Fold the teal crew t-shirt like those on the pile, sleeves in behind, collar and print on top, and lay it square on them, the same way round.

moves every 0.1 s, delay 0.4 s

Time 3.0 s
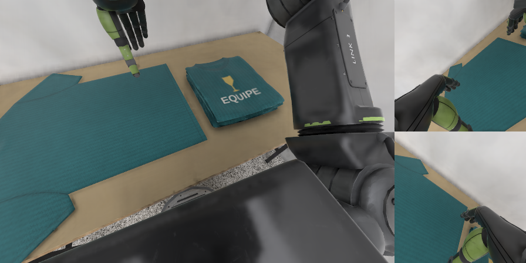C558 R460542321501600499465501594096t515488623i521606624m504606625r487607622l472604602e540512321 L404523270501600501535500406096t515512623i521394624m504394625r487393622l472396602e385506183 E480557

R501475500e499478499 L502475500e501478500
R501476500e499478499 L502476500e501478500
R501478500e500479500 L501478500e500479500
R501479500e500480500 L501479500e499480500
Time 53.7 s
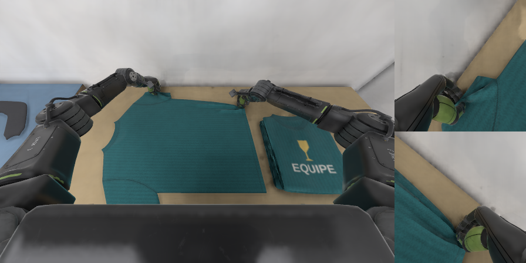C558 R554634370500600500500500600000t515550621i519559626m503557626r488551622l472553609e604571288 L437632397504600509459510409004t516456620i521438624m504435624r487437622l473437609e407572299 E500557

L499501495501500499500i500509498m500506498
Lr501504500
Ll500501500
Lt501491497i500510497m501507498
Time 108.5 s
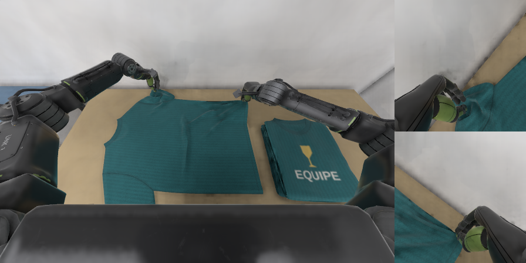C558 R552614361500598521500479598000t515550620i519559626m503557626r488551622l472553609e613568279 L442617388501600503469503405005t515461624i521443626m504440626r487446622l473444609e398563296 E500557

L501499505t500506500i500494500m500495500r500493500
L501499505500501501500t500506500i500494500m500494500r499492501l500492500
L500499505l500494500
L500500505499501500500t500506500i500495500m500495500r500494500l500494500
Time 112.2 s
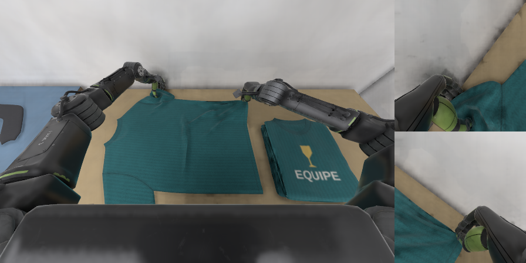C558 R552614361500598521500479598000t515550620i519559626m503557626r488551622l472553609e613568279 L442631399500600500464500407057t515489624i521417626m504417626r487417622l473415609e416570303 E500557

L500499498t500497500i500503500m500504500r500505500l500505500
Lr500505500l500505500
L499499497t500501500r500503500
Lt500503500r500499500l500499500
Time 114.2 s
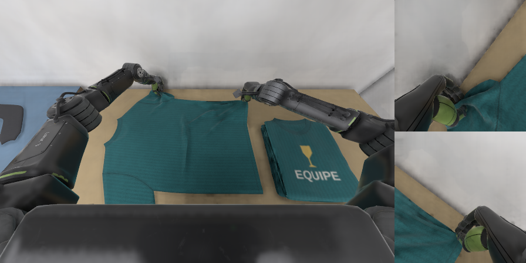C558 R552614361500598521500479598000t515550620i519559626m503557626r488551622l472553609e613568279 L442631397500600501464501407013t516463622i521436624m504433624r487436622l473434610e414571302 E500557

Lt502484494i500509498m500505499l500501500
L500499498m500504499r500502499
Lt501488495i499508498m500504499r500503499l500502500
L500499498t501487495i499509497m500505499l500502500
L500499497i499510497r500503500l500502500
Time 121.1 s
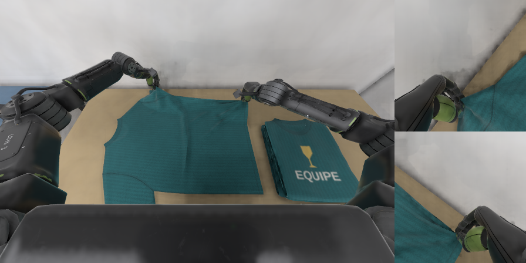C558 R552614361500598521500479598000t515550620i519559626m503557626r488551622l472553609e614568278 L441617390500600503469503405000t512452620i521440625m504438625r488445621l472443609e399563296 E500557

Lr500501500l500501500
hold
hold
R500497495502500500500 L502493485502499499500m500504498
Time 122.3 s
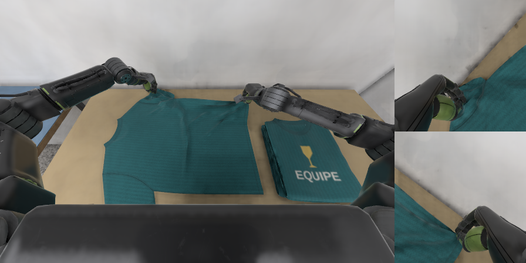C558 R552612357500596527500473596000t515550620i519559626m503557626r488551622l472553609e616569275 L441612373501600507475507403000t513448619i522446624m504443624r488446621l472444609e386560286 E500557

R499515474505500500500e505507486 L498513450502496499500t502502501i500503499m501502499
R499516478504500500500 L498515459501496500500t502488495i499508497m500504498
R500510488 L499509479t503478490i499512495m500506497
Lt503485494i499509497m500504498
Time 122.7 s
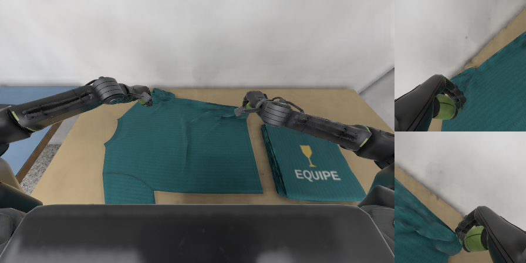C558 R552615348500594533500467594000t515550620i519559626m503557626r488551622l472553609e619570270 L440613351502599511482511402000t513453623i521444626m503444626r488449621l472448610e375561272 E500557

R500500501 Lt502495498i500505498m500501499
Lt502500500i500503499m500501500
Li500502499m500501500
Lt501498499
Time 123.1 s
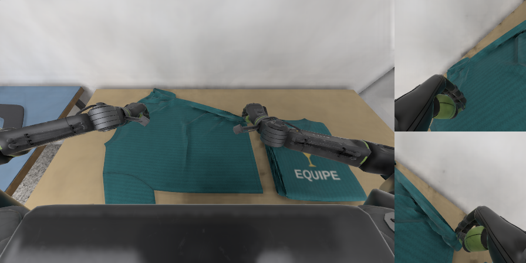C558 R551621340500592539500461592000t515550620i519559626m503557626r488551622l472553609e621573266 L439619336501599513488513402000t514453623i521446625m504447625r488449621l472447609e371562264 E500557

Lt501498499
L500499500
R500498501 L499497504500497500500
R500497502499500500500 L498495508500495500500
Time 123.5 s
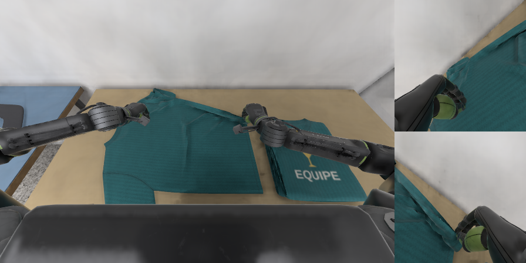C558 R551621340500592538500462592000t515550620i519559626m503557626r488551622l472553609e620573265 L439619335501599513488513402000t514455624i521446625m504447625r488449621l472447609e371562263 E500557

R501496502 L498494511500493500500t501500500i500501500m500499500r500498500l500498500
R501496502499500500500 L498494513499492500500t501505500i500498500m500497500r500495500l500495500
R501496503498500500500 L497493514499492500500t501509501i500496500m500495500r500493500
R500495504 L497492515500491500500t501509501i500495500m500495500r500493500l500494500
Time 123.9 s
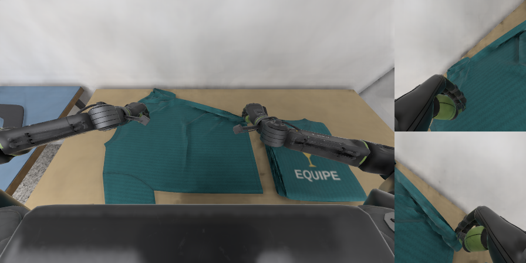C558 R551621340500592538500462592000t515550620i519559626m503557626r488551622l472553609e620573266 L439618336501599513489513401000t514456623i521446625m504447625r488449621l472447609e371562264 E500557

R500495504499500500500 L496492517499490500500m500496500l500495500
R500495504498500500500 L496493517499490500500t500504500i500497500m500496500r500496500l500494500
R500495505 L496493518500489500500
R500495505498500500500 L496492519500488500500t500503500i500497500m500497500r500496500l500496500
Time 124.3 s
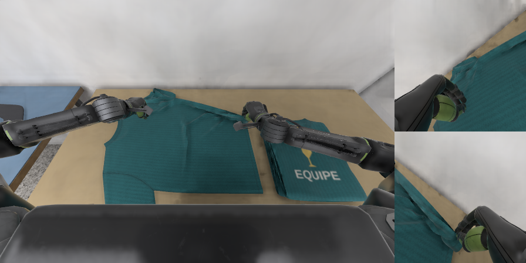C558 R551619342500593536500464593000t515550620i519559626m503557626r488551622l472553609e620572267 L438616342500599512500512401000t515460624i521444625m504445625r488445621l472443609e374563269 E500557

R501495506498500500500 L496493520499488500500
R501495506498500500500 L496494520499488500500t500504500i500496500m500496500r500496500l500497500e514497519
R500496506498500500500 L496494521499487500500
R500496507498500500500 L495495521499487500500t500504500i500496500m500496500r500497500l500496500
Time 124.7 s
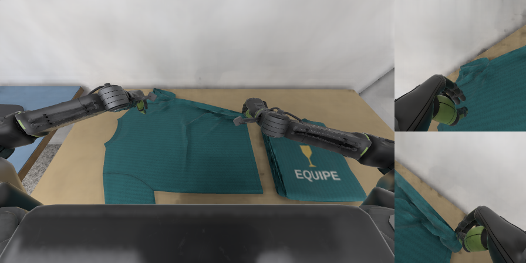C558 R551618344500594534500466594000t515550620i519559626m503557626r488551622l472553609e620571268 L436613350499599510516510402012t515467624i521440625m504439625r488439621l473437609e377564275 E500557

R500496507498500500500 L495496521499486500500
R500497507498500500500 L495497520499486500500t500504500i500496500m500497500r500497500l500496500
R500498507498500500500 L496498520500487500500r500497500
R500498507498499500500 L495498520500487499500t500504500i500496500m500496500r500496500l500497500
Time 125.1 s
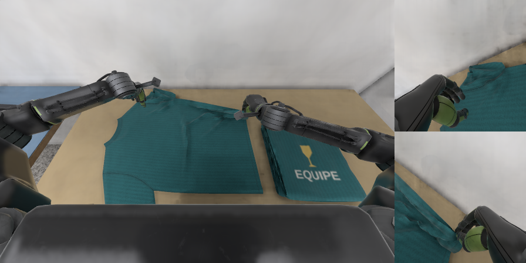C558 R551616347500595531500469595000t515550620i519559626m503557626r488551622l472553609e619570270 L434611359497600508535508407019t515470624i521436625m504435625r488435621l473433609e383563283 E500557

R500498507498500500500 L495499520500488499500
R500498507498500501500 L495499519500488499500t500504500i500497500m500496500r500496500l500496500
R500498508498500500500 L495499518499488500500l500497500
R499498508498500500500 L495499518499488500500t500504500i500497500m500497500r500497500l500496500
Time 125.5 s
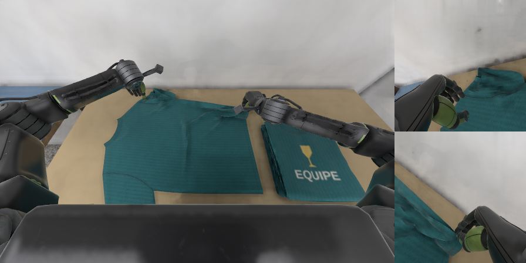C558 R551616350500596527500473596000t515550620i519559626m503557626r488551622l472553609e617570272 L432610368497600505553506416027t515474624i521432625m504432625r488431621l473429609e391564290 E500557

R499498507498500500500 L496499517500489499500l500498500
R500498507498500500500 L496499516500489499500t500503500i500497500m500497500r500497500l500497500
R499498507 L496500515500489499500
R499498507499500500500 L496500514500490500500t501503500i500497500m500497500r500497500l500497500
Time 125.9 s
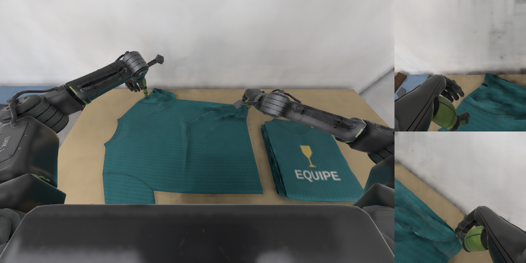C558 R552615354500597524500476597000t515550620i519559626m503557626r488551622l472553609e616569275 L429610377497600503568504427035t515478624i521428625m504428625r488427621l473425610e399564296 E500557

R499498506498500500500 L496500514500491500500
R500498506e497496506 L496500512500491500500t500503500i499497500m501498500r500498500l500498500
R500499505499500500500 L496500511500492499500
R499499504499500500500 L497499509500493499500t500502500i500498500m500498500r500498500l500498500
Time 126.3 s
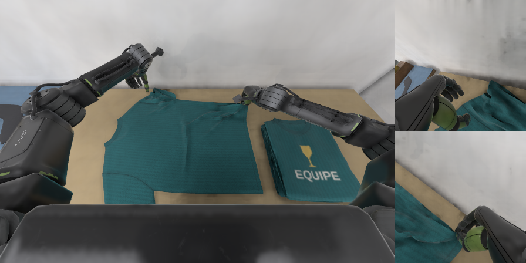C558 R551615357500598521500479598000t515550620i519559626m503557626r488551622l472553609e614569277 L428610385499600502580502440042t514482624i521425625m503424625r488424621l473422610e408564302 E500557

R499499504499500500500 L498499508500493500500
R499498504499500500500 L498500507500494500500
hold
hold
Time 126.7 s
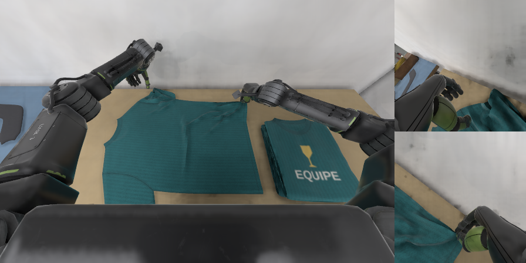C558 R551615360500598519500481598000t515550620i519559626m503557626r488551622l472553609e613568279 L426611390500600501587501451047t515485624i521422625m504422625r488422621l473419610e418563306 E500557

hold
hold
hold
hold
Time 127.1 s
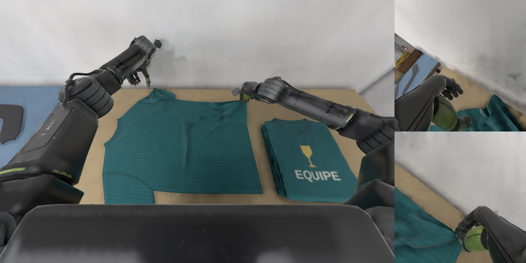C558 R551615362500598517500483598000t515550620i519559626m503557626r488551622l472553609e612568280 L426611394500600500591500458050t515485624i521421625m504421625r488420621l473418610e426561308 E500557

R500499499 L501499498500505500500
L503499498500510500500l500501500
L504500498501512500500e485500496
L504500499501512500500
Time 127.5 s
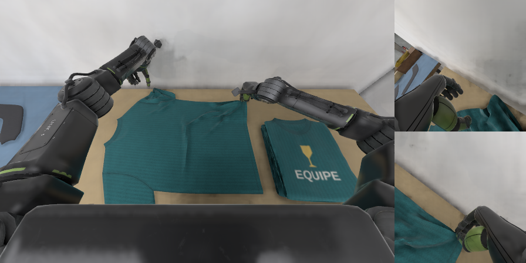C558 R551615362500598518500482598000t515550620i519559626m503557626r488551622l472553609e612568281 L426611394500600500591500458050t515485624i521421625m504421625r488420621l473418610e426561308 E500557

L503499499501512501500
L504501499500512500500t500498500i500501500r500501500
L504501499500512500500t500499500m500501500
L504500499501512500500
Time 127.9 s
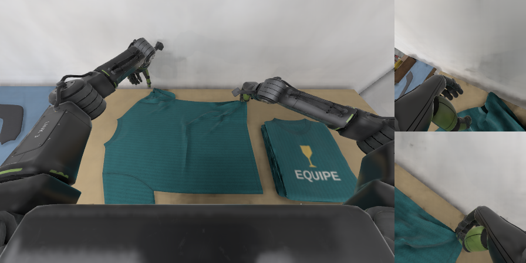C558 R551615362500598518500482598000t515550620i519559626m503557626r488551622l472553609e612568280 L427611394499600501584501445050t515486624i521421625m504421625r488420621l473419610e421562307 E500557

L503500499501512500500
L503501499501512500500
L504502499500512500500
L504502499500512500500
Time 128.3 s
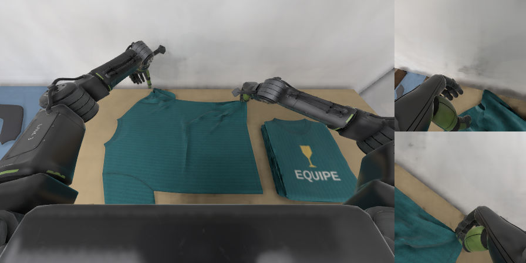C558 R551615362500598517500483598000t515550620i519559626m503557626r488551622l472553609e612568280 L429612394499600502572502431048t515485624i521422625m504421625r488421621l473419610e415563305 E500557

L503501500501512500500
L503501500501512500500t500499500i500501500l500501500
L503502500501512501500m500501500
L503502500501512501500
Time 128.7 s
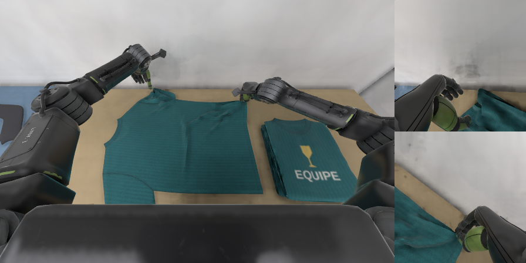C558 R551615362500598518500482598000t515550620i519559626m503557626r488551622l472553609e612568281 L431613394499600502558503419048t515485624i521422625m504421625r488421621l473419610e411564303 E500557

L503502500500512500500
L503502499500512500500r500501500
L503502499501512500500
L503502500501512500500e496499498
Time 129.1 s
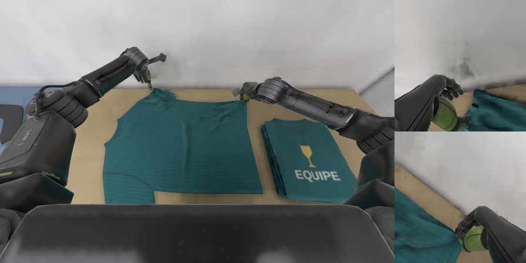C558 R551615362500598518500482598000t515550620i519559626m503557626r488551622l472553609e612568281 L432614395498600504542504409047t515484624i521422625m504422625r488421621l473420610e408565301 E500557

L503502501501511500500
L503502501501511500500
L503503501501512500500
L503503502501511500500
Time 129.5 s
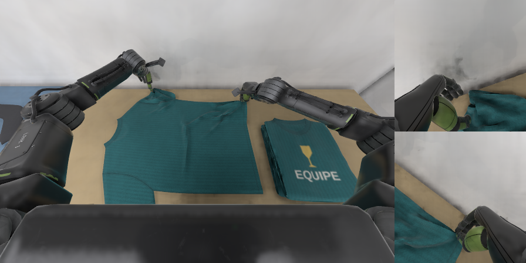C558 R551615362500598518500482598000t515550620i519559626m503557626r488551622l472553609e612568281 L434616395499600505525505403046t515484624i521422625m504422625r488422621l473420610e405566300 E500557

L504503503501511500500
L504504504501511500500
L504505504500511499500
L503505504500511499500
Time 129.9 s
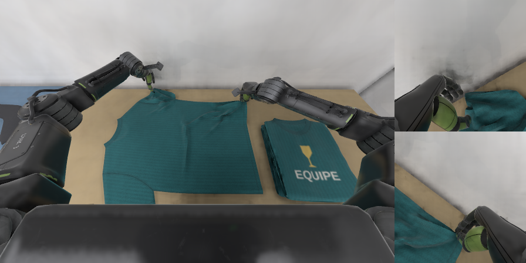C558 R551615362500598518500482598000t515550620i519559626m503557626r488551622l472553609e612568281 L435617396499600506507506400046t515484624i521422625m504422625r488422621l473420610e404566299 E500557

L503505504501512500500
L503505503501512500500
L501505502501511500500
L501505502501510500500
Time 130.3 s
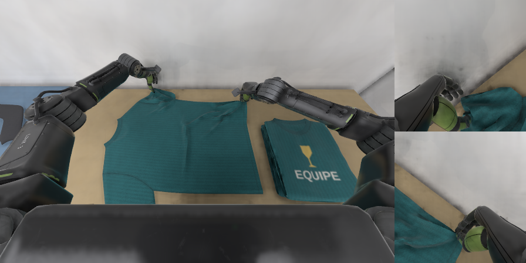C558 R551615362500598518500482598000t515550620i519559626m503557626r488551622l472553609e612568281 L437620398501600507490507401046t515484624i521422625m504422625r488422621l473420610e406568299 E500557

L501506500501508500500
L500506499501506500500
L500507499
L500507499
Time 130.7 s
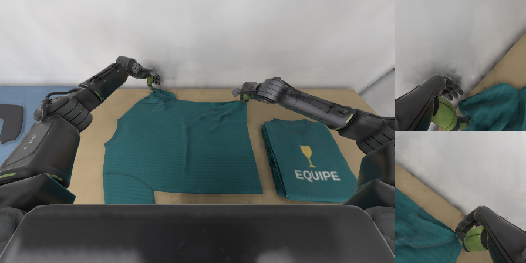C558 R551615362500598518500482598000t515550620i519559626m503557626r488551622l472553609e612568280 L438622400502600508473508404046t515484624i521422625m504423625r488422621l473420610e408569300 E500557

L500508499
L500509499
L500508499r499498500
L500507499
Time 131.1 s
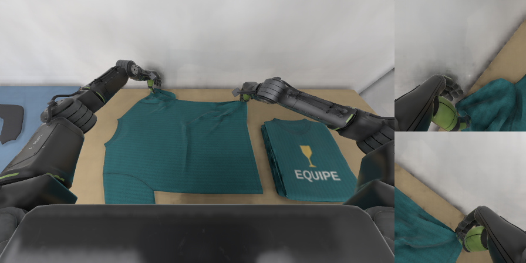C558 R551615362500598518500482598000t515550620i519559626m503557626r488551622l472553609e612568281 L438626401503600509466509406046t515484624i521422625m504423625r488423621l473420610e410571301 E500557

L500504499
hold
hold
Lt500499500i500501500r500503500l500504500
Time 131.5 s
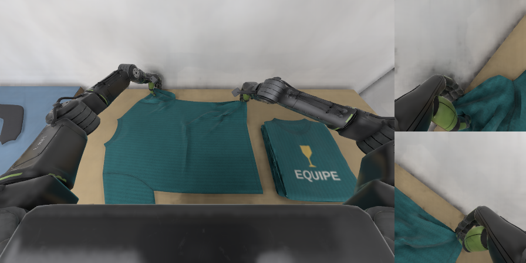C558 R551615362500598518500482598000t515550620i519559626m503557626r488551622l472553609e612568281 L438629401503600509466509406046t515484624i521422625m504423625r488423621l473420610e412573301 E500557

L499500499498500500500t500494500i500504500m500502500r500505500l500506500
L499501499t501484498i500508499m500504499
L500499499498500500500t502473493i499514497m500508498r500504500l500504500
L500499498t502471491i499516496m500510498r500504500l500504500
L500499498t501484495i500510498r500506500l500506500
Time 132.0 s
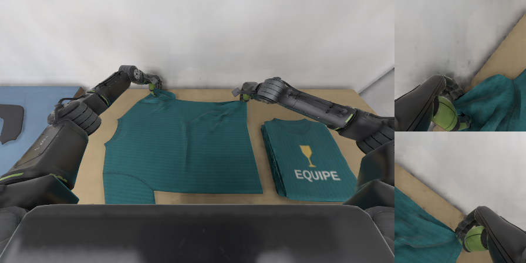C558 R551615362500598518500482598000t515550620i519559626m503557626r488551622l472553609e612568281 L438630401503600509466510406045t515483624i521423625m504423625r487424621l473422610e412574301 E500557

L500499498499500501500t499501502i500502501m500504501r500507500l500507500
L500499499t499512505i500498502r500507500l500506500
L500499499t499512504l500505500
Lt499508503m500501501r500505500l500504500
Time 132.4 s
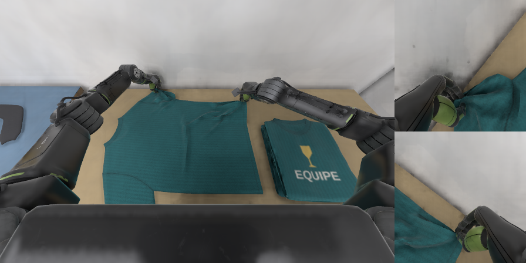C558 R551615362500598518500482598000t515550620i519559626m503557626r488551622l472553609e612568280 L438631401503600507466507406004t517455618i520439622m504432623r487430621l473428610e414574301 E500557

Lr500503500
Lt500503501r500501500l499500500
Lt500503501i501497501r500499500
Lt500498500i500500501m500501500r500501500l500501500
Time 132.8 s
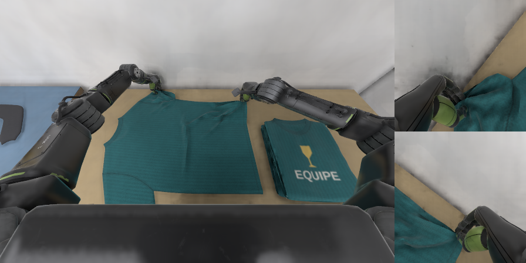C558 R551615362500598518500482598000t515550620i519559626m503557626r488551622l472553609e612568280 L438631401502600506466506406014t516465622i520437624m504434625r487437622l473436610e414573302 E500557

Lt501492498i500503499m500502499r500501500
Lt501484495i500509497m500505498
Lt502479492i500511496m500507497r500501500l500501500
Lt502480491i500511496m500507497
Lt502483492i499510497r500501500l500501500
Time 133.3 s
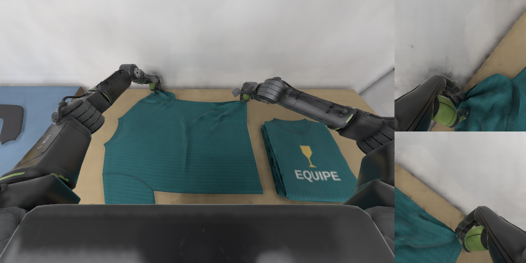C558 R551615362500598518500482598000t515550620i519559626m503557626r488551622l472553609e612568280 L438631401502600506466506406016t515467624i521436625m504435625r487439622l472437610e414573302 E500557

Lt502483492i499511496m501506498r500501500l500501500
Lt502483492i499512496r500502500l500502500
Li500513495m501507498
Lt502483492i500514495r500502500l500502500
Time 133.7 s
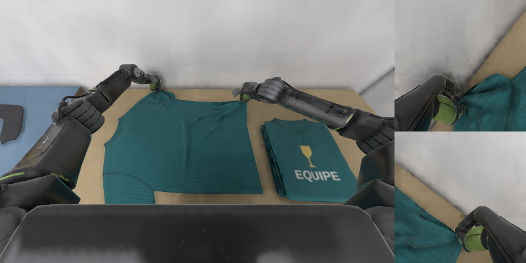C558 R551615362500598518500482598000t515550620i519559626m503557626r488551622l472553609e612568280 L438631401502600506466506406001t516456620i521441624m504439624r487441622l473438610e414573302 E500557

Lm500507498
Lr500502500
Lt502482491i498515495m500508497l500501500
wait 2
Li500516494r500502499l500501500
Lt503481491m500508497
hold
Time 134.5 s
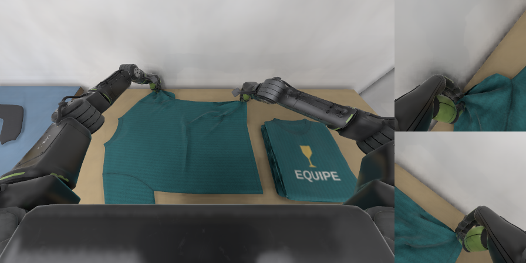C558 R551615362500598518500482598000t515550620i519559626m503557626r488551622l472553609e612568280 L438631401502600506466506406000t516454620i521440625m504440625r487443622l473442610e414573302 E500557

Ll500501500
Li499517494r500502500
Lt502480490m501508497
L499498499502498499500l500501500
L498498500504495499500m501509496r501503499
L498497500505494499500i498517493
L498496501506493498500l500501500
L497497501507492498500
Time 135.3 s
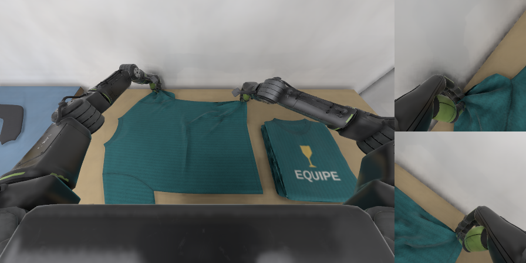C558 R551615362500598518500482598000t515550620i519559626m503557626r488551622l472553609e612568280 L438631401502600506466507406000t516454621i522440625m504441625r487444622l473444610e414573302 E500557

L497497501508491498500r500501500e489500494
L497495502508491498500
L498495503508492499500
L498496502508492499500
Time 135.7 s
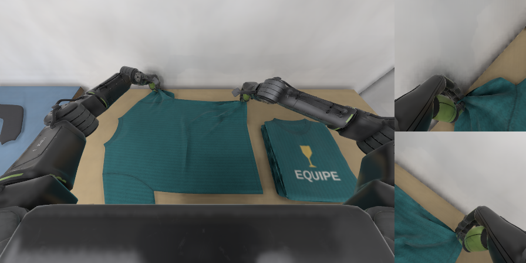C558 R551615362500598518500482598000t515550620i519559626m503557626r488551622l472553609e612568280 L437630402503599515476515404000t516454621i522440626m504442625r488446621l473445610e410574300 E500557

L498496503508492499500
L497496503508493499500
L498496503508493500500
L497497502507493500500
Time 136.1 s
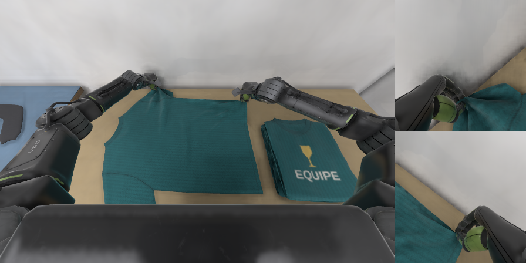C558 R551615362500598518500482598000t515550620i519559626m503557626r488551622l472553609e612568281 L436629404502596526489527404000t516454621i522440626m504442625r488447622l473445610e406575297 E500557

L498497502506494500500t503480490
L498497501505495500500
L499497501504496500500
hold
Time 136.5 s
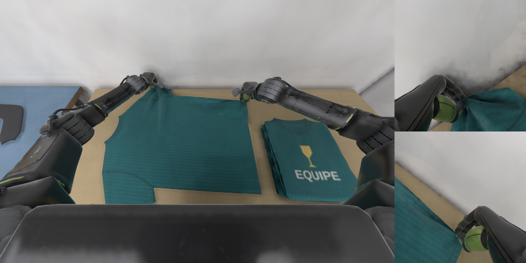C558 R551615362500598518500482598000t515550620i519559626m503557626r488551622l472553609e612568281 L435627406499593538500538407000t516454621i522441625m504442625r488447622l473445610e406579295 E500557

hold
hold
hold
hold
